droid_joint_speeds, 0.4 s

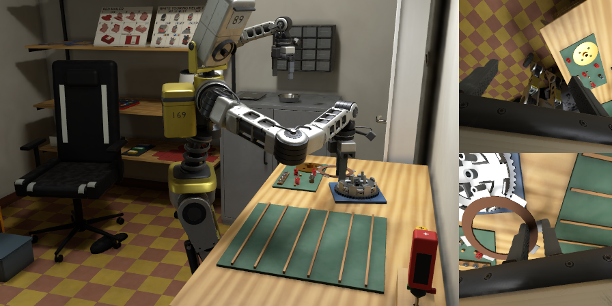R joints 65 54 -62 104 -101 101 -133, 438 -266 114, -1 1 -100, -4 -100 -1, 20. L joints 149 61 -124 100 -61 105 -125, 378 331 351, 0 0 -100, 35 -94 0, 110. Torso joints 468. Base. Camera -76 -1640 640, 11 95 -30, 99 -12 -1

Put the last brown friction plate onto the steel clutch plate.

[0.18, -0.57, -0.10, -0.80, -0.20, -0.03, 0.06, 0.91, 0.00, 0.00, 0.00, 0.00, 0.00, 0.00, 0.00, 0.00, 0.000, 0.000, 0.000, 0.000]
